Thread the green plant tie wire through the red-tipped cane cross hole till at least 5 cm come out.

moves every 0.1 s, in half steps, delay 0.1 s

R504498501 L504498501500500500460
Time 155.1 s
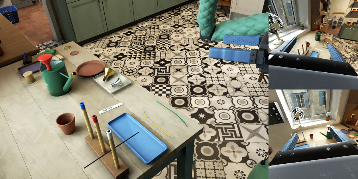C536 R524551481409507459459487590110e598647575 L539559364414507551552520583110e641601233

L500506511499500497460
L495520524498502495460
R501498503 L489538539495504491460
L485554552492506488460
L484564562491508486464
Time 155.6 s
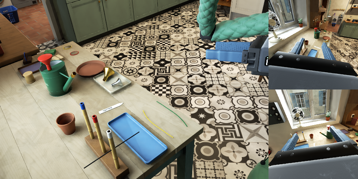C536 R524552481409507459459487590110e598647575 L537565370416513553554519582052e636603235

L485570565491508484500
L484572567491508484500
L483574569490508483500
L483576569490508483500
L484576567492508482500
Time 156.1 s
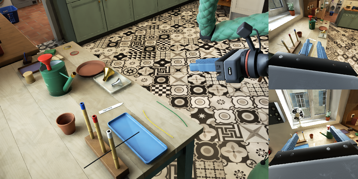C536 R524552481409507459459487590110e598647575 L531586388424530557563517576026e617610245

L485578565490508481500
L485576563490508483500
L486576561491508484500
L486578561491508484500
L485580559490508483500
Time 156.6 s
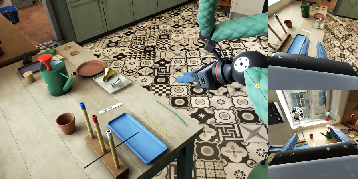C536 R524552481409507459459487590110e598647575 L526608406435547559571512569026e600617257

L486582557490508483500
L488582556490508483500
L488582551490508483500
L490584548491508484500
L490588546492506482500
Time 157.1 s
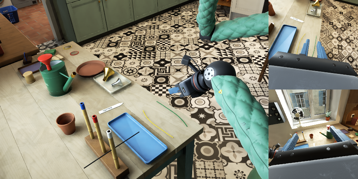C536 R524552481409507459459487590110e598647575 L522632422448562559578506562026e588624271

R503496497 L493582538491506484500
L495570528494506489500
L498554516496504494500e492532525
L499538508
L500524504
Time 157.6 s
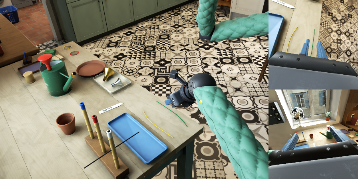C536 R524552481409507459459487590110e598646575 L520652430459571557581500558026e582631281

L502508501
hold
hold
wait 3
L502494494
hold
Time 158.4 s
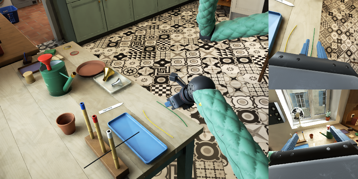C536 R524552481409507459459487590110e598647575 L519654431459571557581501558026e582633281

L503496497
hold
hold
L503498499500500500485
L503500497
L506504496
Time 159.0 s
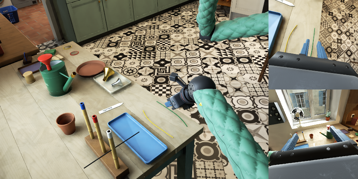C536 R524552481409507459459487590110e598647575 L520654430459571557581501558026e582633281

L508506497
L508508497
L508508497
L508506497
L505506498
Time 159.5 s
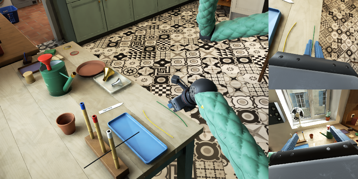C536 R524552481409507459459487590110e598647575 L521657430459571557581501558011e583634280

L505506498
L505506498
L505508498502498501500
L505508498
L505508498
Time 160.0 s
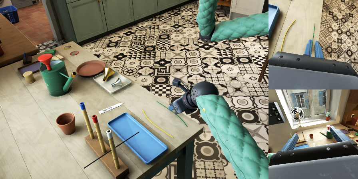C536 R524552481409507459459487590110e598647575 L522660429458571557581500559011e584636280

L505508498
L503508497
L503506499
L503506499501500498500
L503506499
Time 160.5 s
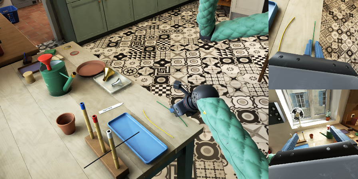C536 R524552481409507459459487590110e598647575 L522662429458571557581500559011e585638279

hold
L501500498
L501502498
L503502499
L503502499
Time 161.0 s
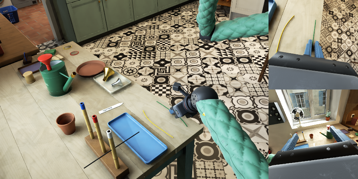C536 R524552481409507459459487590110e598647575 L522664429459571557581499559011e586638280

hold
L503498499
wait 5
L503498499500500500497
hold
hold
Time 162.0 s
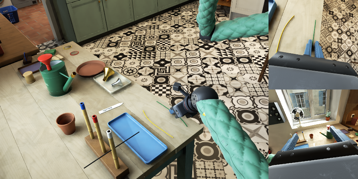C536 R524552481409507459459487590110e598647575 L522664429458571557581500559008e586638280

L503498499500500500497
hold
hold
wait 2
L503482499
L501464498500498500500
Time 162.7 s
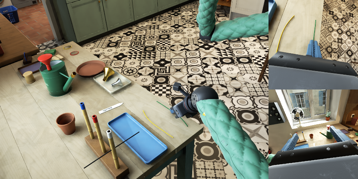C536 R524552481409507459459487590110e598647575 L522664429459571557581500559002e586638280

L498446495500490500500
L494438493500482500500
L489438489500480500500
L487444488500480500500
L489456489500484500500
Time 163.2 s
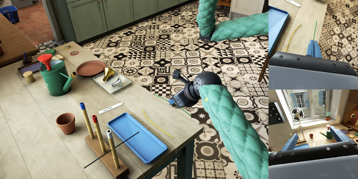C536 R524552481409507459459487590110e598647575 L520649428452571551572500569002e582633281

L491466490500490500500
L496484494500494500500
hold
hold
hold
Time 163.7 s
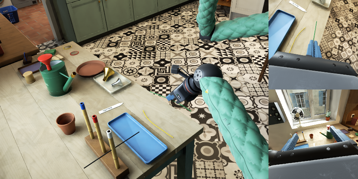C536 R524552481409507459459487590110e598647575 L518644427448571548567499574002e580630282

hold
hold
hold
hold
hold
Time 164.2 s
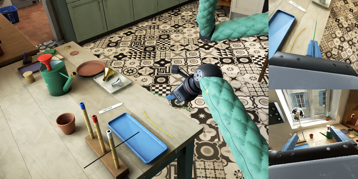C536 R524552481409507459459487590110e598647575 L518644427448571548567499574002e580630282

L501488498499494502500
L498480495501486503500
L491474490502478501500
L484470485500472500500
L477468482499468502500
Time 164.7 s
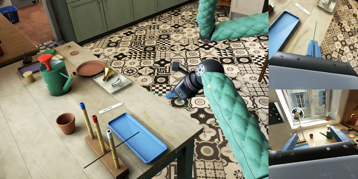C536 R524552481409507459459487590110e598647575 L517640425442570541557499582002e579629284

L472470478499464502500
L471474475501464503500
L469476475501464503500
L468478472499464502500
L470478473499464502500
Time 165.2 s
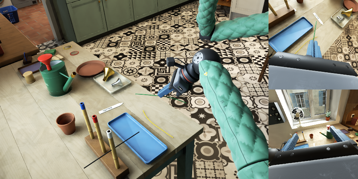C536 R524552481409507459459487590110e598646575 L508633419431569520527500596002e574627289

L468480472499464502500
L468482472499464502500
L468484472499464502500
L469484470501464503500e483502532
L469484470501462503500e482504534
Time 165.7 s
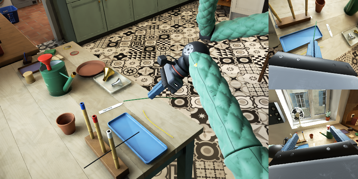C536 R524552481409507459459487590110e598646575 L499629412427569495493500600002e569624296

L469488470499462502500
L471488471499464502500
L471488471499464502500
L471488469499464502500
L473490470501466503500
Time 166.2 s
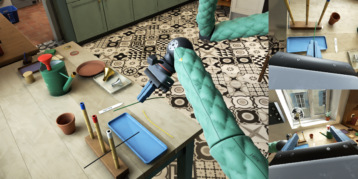C536 R524552481409507459459487590110e598646575 L489627404433568470459500591002e564623304

L476492473501470503500e486482524
L477492476499474502500e485462516
L480492479500484500500e489460506
L483494483500492500500e495476502
L492496488e497488503
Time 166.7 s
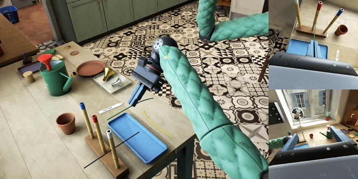C536 R524552481409507459459487590110e598646575 L483625398441567455439499579002e561615308

L498496495e498500506
Le497504507
hold
hold
hold
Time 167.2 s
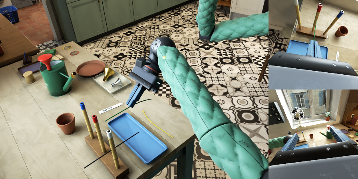C536 R524552481409507459459487590110e598646575 L481625397441567455439499579002e561613308

hold
L499500493
L494502489499500502500
L490502487
L491502490499500502500
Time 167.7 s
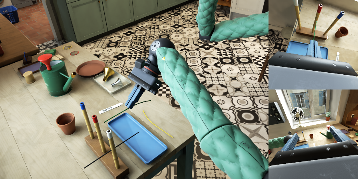C536 R524552481409507459459487590110e598646575 L480626396440566455439499579002e561614307

L497500492
hold
hold
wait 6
L501496498
L498496495
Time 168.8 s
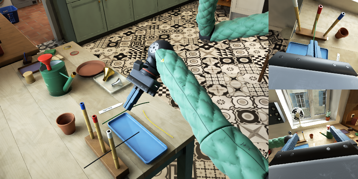C536 R524552481409507459459487590110e598646575 L479626395440566455439499579002e562614306

L496498494
L495498491
L495498491
L495496491
L494496493
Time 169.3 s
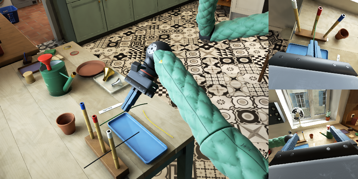C536 R524552481409507459459487590110e598646575 L477627393440566455439499579002e562613306

L494496493
L495498491
L495498491
L495496491
L494496493
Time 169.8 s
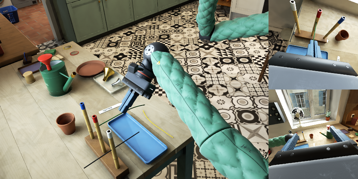C536 R524552481409507459459487590110e598646575 L475627392440566455439499579002e562613305

L494498493
L494498493
L495496491
hold
L500496496
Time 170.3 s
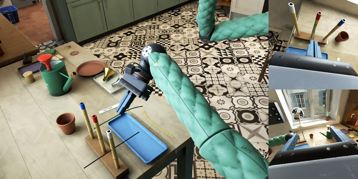C536 R524552481409507459459487590110e598646575 L473626390440566455439499579002e562613304

hold
hold
hold
L500498496
L495498491
L488496487
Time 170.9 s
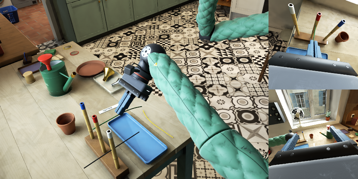C536 R524552481409507459459487590110e598646575 L472627390440566455439499579002e562613304

L484496485
L485496483501502498500
L483496483
L481494482503500499500
L481496482
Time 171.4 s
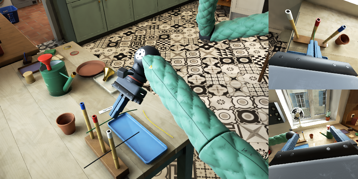C536 R524552481409507459459487590110e598646575 L467626386440567455440499580002e563612303

L483496484
L483496483501498498500
L485496483
L487496488
L489496489
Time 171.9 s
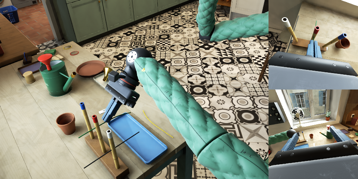C536 R524552481409507459459487590110e598646575 L462626382442568455439499579002e563611303

L493496491
hold
hold
hold
hold
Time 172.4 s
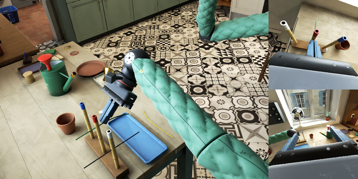C536 R524552481409507459459487590110e598646575 L460626380442568455439499579002e563611303

hold
hold
hold
hold
hold
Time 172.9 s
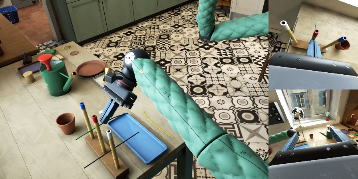C536 R524552481409507459459487590110e598646575 L460626380442568455439499579002e563611303

hold
hold
L501498498500500500538
hold
hold
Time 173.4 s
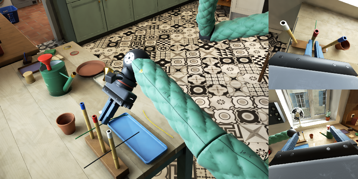C536 R524552481409507459459487590110e598646575 L460626380442568455439499579021e563611303

L503496497
hold
hold
L503494499
L509482504
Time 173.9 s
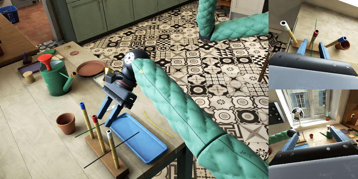C536 R524552481409507459459487590110e598646575 L460626380442568455439499579040e563611303

L519466512
L530448521
L541436527
L549428533
L554426537e487436516
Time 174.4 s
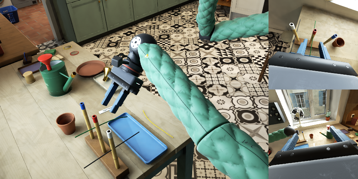C536 R524552481409507459459487590110e598646575 L467614386442568455439499579040e562607304

Re501506496 L550438535e492412510
L546442529e494408509
Re506506496 L536456523e499424508
L528472516e498446510
L514488508e498476510
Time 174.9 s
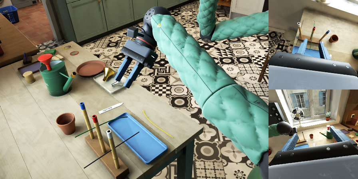C536 R525552481409507459459487590110e599646576 L479600394441567455439499579040e561585305

L504488501e496490509
Le497504507
hold
hold
hold
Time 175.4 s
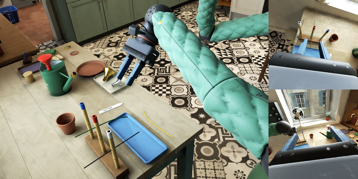C536 R524552481409507459459487590110e598647575 L480599395442568455439499579040e561581305

hold
hold
hold
hold
hold
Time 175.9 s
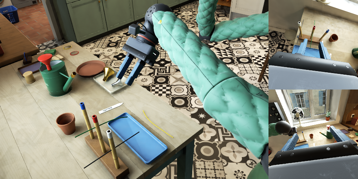C536 R524552481409507459459487590110e598647575 L480598395442568455439499579040e561581305

hold
hold
hold
hold
hold
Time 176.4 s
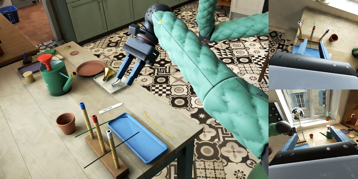C536 R524552481409507459459487590110e598647575 L480598395442568455439499579040e561581305

done
